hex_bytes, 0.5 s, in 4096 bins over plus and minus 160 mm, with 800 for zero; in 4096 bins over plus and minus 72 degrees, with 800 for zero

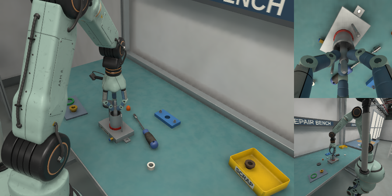R -110 604 849, 0 100 0, 77 0 64, 13, tips 0 -13 147, 14 8 147, -13 7 147. Base. Camera 1591, 2 55 83, 100 -3 0

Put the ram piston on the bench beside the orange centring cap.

7FF7FC6FD800800800FFF8008547CA78E7BD7B98567CB7BB800800800
